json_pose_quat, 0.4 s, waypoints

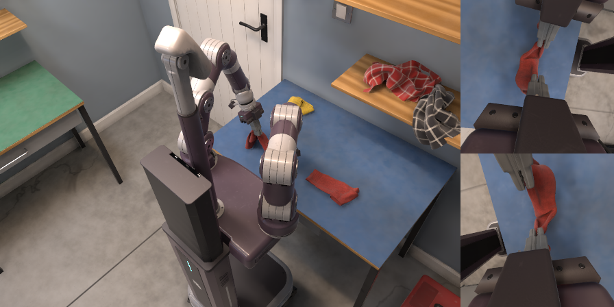R 362 89 844, 0 37 -93, 100 -4 -1, 4. L 365 182 881, -1 -37 -93, -100 1 0, 2. Base. Camera -427 -601 2066, 41 51 -76, 71 -70 -9
{"right": {"position": [0.362, 0.089, 0.844], "rotation": [0.136, -0.708, -0.681, -0.131], "gripper": 0.004}, "left": {"position": [0.365, 0.182, 0.881], "rotation": [0.136, 0.691, -0.697, 0.133], "gripper": 0.002}, "base": [0.000, 0.000, 0.000]}

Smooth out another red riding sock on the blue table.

{"right": {"position": [0.375, 0.091, 0.829], "rotation": [0.098, -0.780, -0.607, -0.116], "gripper": 0.000}, "left": {"position": [0.384, 0.189, 0.861], "rotation": [0.133, 0.694, -0.695, 0.135], "gripper": 0.000}}
